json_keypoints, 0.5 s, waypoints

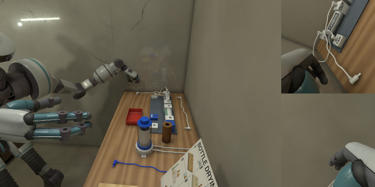R 685 -140 511, 32 93 -21, 95 -32 1, 119, tips 21 -14 152, 30 130 154, 6 130 155. L 368 978 115, -2 44 -90, -100 -6 0, 13, tips 24 -35 134, 26 -82 135, 9 -54 93. Base. Camera 984 -397 724, -33 84 -44, 93 37 -1
{"right": {"points": [647.4, -251.1, 535.8, 619.6, -117.6, 510.4, 751.2, -162.4, 511.6], "thumb": [21.3, -13.6, 151.9], "index": [29.9, 129.6, 153.6], "middle": [5.7, 130.3, 154.5]}, "left": {"points": [370.8, 925.5, 223.0, 351.5, 977.4, 115.2, 384.4, 979.4, 115.4], "thumb": [24.0, -34.6, 133.6], "index": [25.8, -81.9, 135.0], "middle": [8.6, -54.1, 92.6]}, "base": [0.0, 0.0, 0.000]}

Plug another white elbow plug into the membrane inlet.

{"right": {"points": [647.6, -251.4, 535.5, 619.9, -117.9, 510.2, 751.5, -162.7, 511.3]}, "left": {"points": [410.1, 931.3, 147.3, 389.8, 956.7, 30.6, 422.2, 962.4, 30.9], "thumb": [24.1, -34.6, 133.6], "middle": [8.6, -54.1, 92.7]}, "base": [-0.1, 0.0, 0.000]}
